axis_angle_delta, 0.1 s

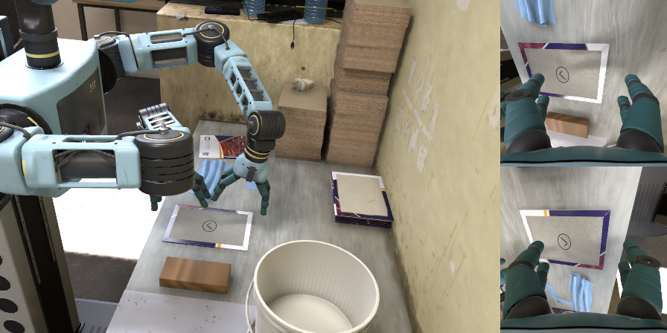R 301 65 850, 22 0 -98, -98 0 -22, 111, tips 19 -64 131, 19 64 132, -19 64 131, -19 -64 131. L 447 95 850, -21 0 -98, 98 -1 -21, 112, tips 19 66 131, 19 -63 131, -19 -63 131, -19 63 131. Base. Camera 517 -799 1528, -5 84 -54, 99 10 6

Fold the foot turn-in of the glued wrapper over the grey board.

right position: 0.6 -3.9 5.5; rotation: -0.04 1.00 0.00 7.8; gripper: 11.2; thumb: 0.0 -0.2 0.0; index: 0.0 0.3 0.0; middle: 0.0 0.2 0.0; ring: 0.0 -0.3 0.0
left position: -0.9 3.8 5.5; rotation: 0.04 -1.00 0.01 7.1; thumb: 0.0 0.0 0.0; index: 0.0 -0.3 -0.1; middle: 0.0 -0.3 -0.1; ring: 0.0 0.3 -0.1
base: 0.0 0.0 0.0
